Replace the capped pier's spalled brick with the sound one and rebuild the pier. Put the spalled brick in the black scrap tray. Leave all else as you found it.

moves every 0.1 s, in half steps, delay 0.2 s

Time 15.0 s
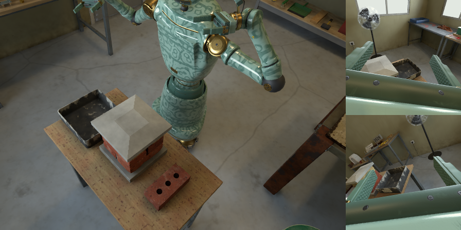C551 R395678564465508407412531535110e459726639 L536623460403507478479520596110e628674444

hold
B501503500
B502512500
L501500498 B505523499
B507534499
B509545499
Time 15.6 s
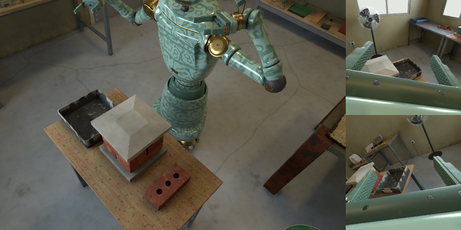C551 R397679561465508406412531535110e460726637 L537623458403507478479520596110e629674442

B511552499
B512558499
B513562499
R502498499 B513563499
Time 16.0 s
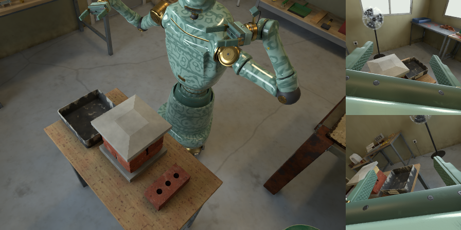C551 R408679544465508407412531536110e471726622 L549623440403507478480520596110e639674427

B513564499
B512559499
B511554499
B510546499
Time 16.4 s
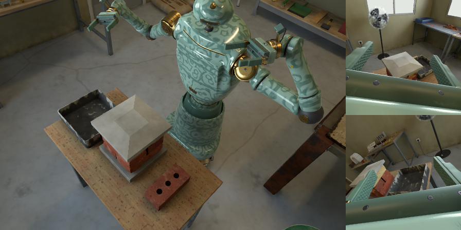C551 R425678521465508407412530536110e487726598 L565623416403507478480520596110e654674403

B508537499
B505527499
B503516500
hold
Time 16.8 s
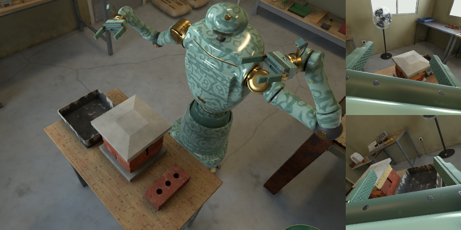C551 R435678505464508407412530536110e499726581 L575623400402507479480519596110e666674385

hold
hold
hold
hold
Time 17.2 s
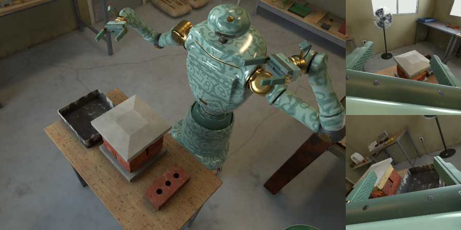C551 R436679504464508407412531536110e501726578 L576623399403507479480520596110e668674382

hold
hold
hold
E499500
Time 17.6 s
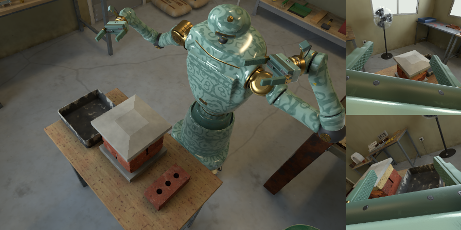C551 R436678503465508407412530536110e501726578 L576623398403507479480520596110e668674382

E486502
E460506
E431511
E415513
E419512
E444508
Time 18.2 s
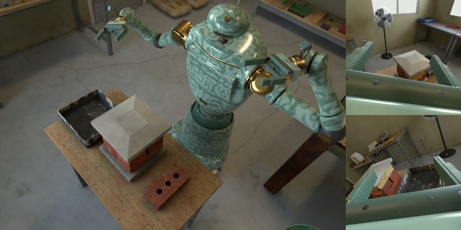C551 R436678503465508407412530536110e501726578 L576623398403507479480520596110e668674382

hold
hold
hold
hold
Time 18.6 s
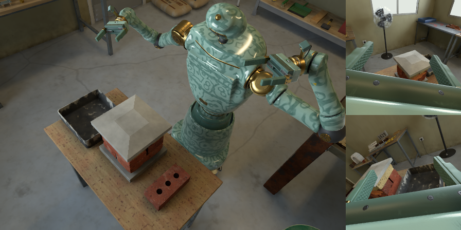C551 R436678503465508407412530536110e501726578 L576623398403507479480520596110e668674382

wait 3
L500500500
L497502497503500500500
L495506494506500498500
L491512489509500498500
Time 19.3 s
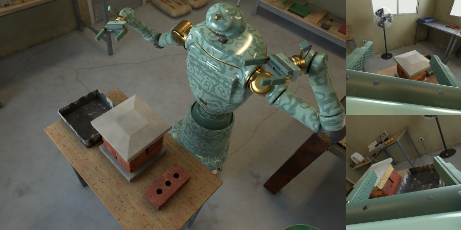C551 R436678503465508407412530536110e501726578 L576623398403507479480520596110e668674382

L487516485510500497500e491506492
L485520482515500496500e489508491
L480524480519500495500e485506489
L476530478520500493500e485508489
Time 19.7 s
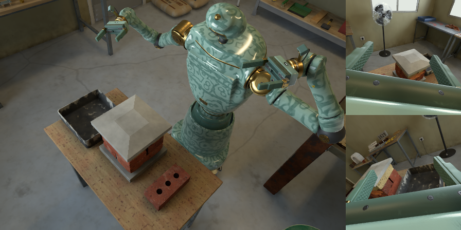C551 R436678503464508407412530536110e501726578 L574626396403510479481514597110e667675381

L472534479522500492500e488508489
L469540479522500489500e483508486
L465546480524500488500e479508484
L460552481525500487500e479508484
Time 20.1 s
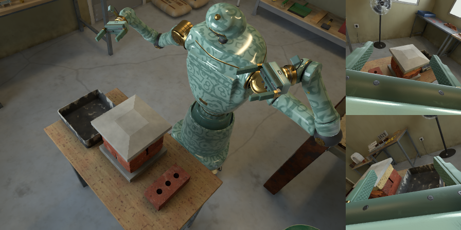C551 R436678503464508407412530536110e501726578 L569632391403518482481500598110e664677379

L457558484527500485500e476506484
L456562488527500482500e473508481
L457566492526500481500e469504482
L455574496524498479500e467500483
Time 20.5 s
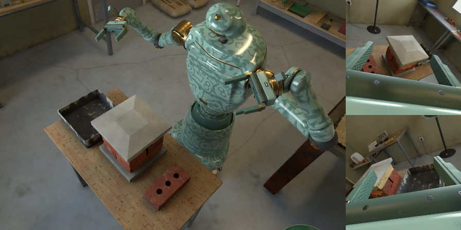C551 R436679503464508407412531536110e501726578 L560644387406530487481483597110e659679375

L456580500523498475500e469500482
L459580504521498475500e466492484
L461584507519498473500e466492484
L467588510518496472500e466494484
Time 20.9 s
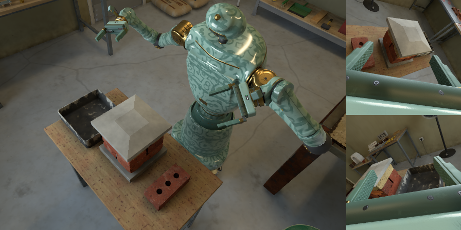C551 R436678503464508407412530536110e501726578 L550659386412547494476468592110e652679371

L472590510515494469500e466488484
L479590510513494468500e468484487
L486590509510494468500e473482489
L494588508505492469500e471482490
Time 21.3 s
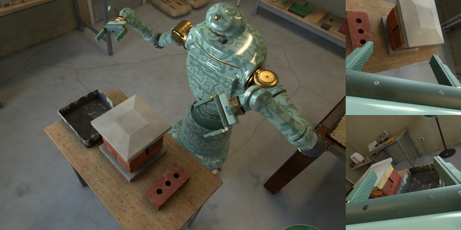C551 R436679503464508407412530536110e501726578 L542679387424565499466462586110e644677367

L501584504503490469500e474480491
L508580501503490469500e474478493
L515578496501490470500e478478495
L520572493498490473500e477476498
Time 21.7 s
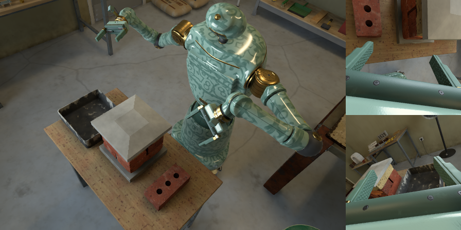C551 R436679503464508407412530536110e501726578 L539698388441581499453467582110e637673365

L525566489495488473500e479478497
L528558487495488475500e479480500
L530550486496490477500e484480500
L528542484493490480500e489478499
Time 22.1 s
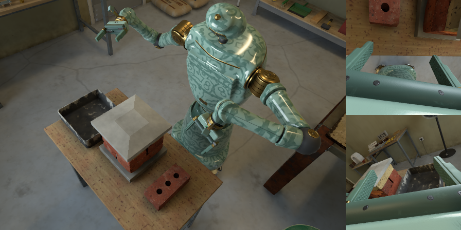C551 R436679503464508407412531536110e501726578 L543714387460592494440479577110e633668365

L528536484493490482500e490478501
L527530485494492484500e490486501
L522524486495494488500e491486502
L519518489497494490500
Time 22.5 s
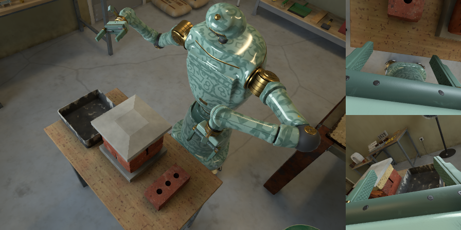C551 R436678503464508407412530536110e501726578 L549724383476596488432492573110e630664365

L515512493496496493500
L507506496
L503502500
hold
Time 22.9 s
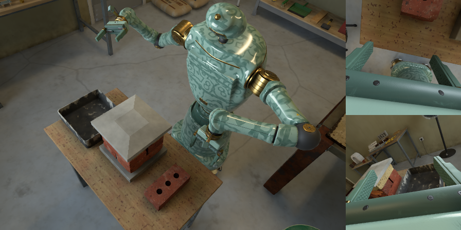C551 R436678503464508407412530536110e501726578 L553729381484597484428499570110e629662365

hold
R500512487509490495500
R501528473517476489492
R505540462526462484500
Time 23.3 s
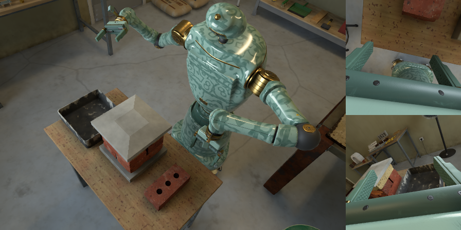C551 R436679503464508407412531536110e501726578 L553729380484597484428500570110e629662365

R512544456530452480487
R527536451528446474500
R541524447521444469492
R557510437509448461500
